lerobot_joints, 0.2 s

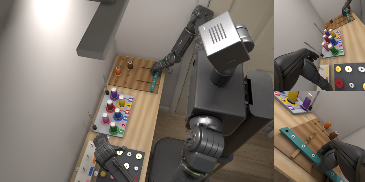R joints 44 84 -113 106 -37 -27 127, 302 -423 28, 0 0 -100, 100 0 0, 19, tips 13 21 105, 18 53 106, 3 52 105, -10 51 102, -23 48 91. L joints 18 47 -26 115 63 -69 -19, 452 187 196, 0 0 -100, -57 82 0, 81, tips 13 10 103, 18 -89 104, 3 -89 105, -11 -90 102, -24 -88 86. Torso joints 820. Base. Camera 236 504 1201, 12 -54 -83, -98 -21 0
{"right_j1.pos": 44.3, "right_j2.pos": 83.8, "right_j3.pos": -113.1, "right_j4.pos": 105.5, "right_j5.pos": -36.9, "right_j6.pos": -26.9, "right_j7.pos": 126.6, "right_grip.pos": 24, "right_thumb_x.pos": 13.3, "right_thumb_y.pos": 21.0, "right_thumb_z.pos": 104.8, "right_index_x.pos": 18.0, "right_index_y.pos": 52.6, "right_index_z.pos": 105.8, "right_middle_x.pos": 2.9, "right_middle_y.pos": 52.4, "right_middle_z.pos": 105.2, "right_ring_x.pos": -10.3, "right_ring_y.pos": 50.6, "right_ring_z.pos": 102.4, "right_little_x.pos": -23.4, "right_little_y.pos": 48.5, "right_little_z.pos": 91.2, "left_j1.pos": 17.6, "left_j2.pos": 47.0, "left_j3.pos": -25.7, "left_j4.pos": 114.9, "left_j5.pos": 63.3, "left_j6.pos": -69.3, "left_j7.pos": -19.2, "left_grip.pos": 100, "left_thumb_x.pos": 12.6, "left_thumb_y.pos": 10.3, "left_thumb_z.pos": 103.3, "left_index_x.pos": 17.7, "left_index_y.pos": -89.0, "left_index_z.pos": 104.3, "left_middle_x.pos": 3.3, "left_middle_y.pos": -89.5, "left_middle_z.pos": 105.3, "left_ring_x.pos": -10.6, "left_ring_y.pos": -90.1, "left_ring_z.pos": 102.1, "left_little_x.pos": -23.7, "left_little_y.pos": -87.8, "left_little_z.pos": 85.8, "t1.pos": 819.5, "forward.pos": 0.0, "left.pos": 0.0, "turn_left.pos": 0.0}

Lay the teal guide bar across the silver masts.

{"right_j1.pos": 48.0, "right_j2.pos": 89.5, "right_j3.pos": -111.3, "right_j4.pos": 113.5, "right_j5.pos": -24.3, "right_j6.pos": -26.3, "right_j7.pos": 112.4, "right_grip.pos": 5, "right_thumb_x.pos": 12.7, "right_thumb_y.pos": 27.0, "right_thumb_z.pos": 103.4, "right_index_x.pos": 17.8, "right_index_y.pos": 49.8, "right_index_z.pos": 105.1, "right_middle_x.pos": 2.9, "right_middle_y.pos": 51.7, "right_middle_z.pos": 105.0, "right_ring_x.pos": -10.8, "right_ring_y.pos": 49.2, "right_ring_z.pos": 102.3, "right_little_x.pos": -23.3, "right_little_y.pos": 48.5, "right_little_z.pos": 91.2, "left_j1.pos": 17.5, "left_j2.pos": 47.0, "left_j3.pos": -25.6, "left_j4.pos": 114.9, "left_j5.pos": 63.3, "left_j6.pos": -69.2, "left_j7.pos": -19.2, "left_grip.pos": 100, "left_thumb_x.pos": 12.6, "left_thumb_y.pos": 10.3, "left_thumb_z.pos": 103.3, "left_index_x.pos": 17.8, "left_index_y.pos": -89.0, "left_index_z.pos": 104.3, "left_middle_x.pos": 3.3, "left_middle_y.pos": -89.5, "left_middle_z.pos": 105.3, "left_ring_x.pos": -10.6, "left_ring_y.pos": -90.1, "left_ring_z.pos": 102.1, "left_little_x.pos": -23.7, "left_little_y.pos": -87.8, "left_little_z.pos": 85.8, "t1.pos": 819.6, "forward.pos": 0.0, "left.pos": 0.0, "turn_left.pos": 0.0}
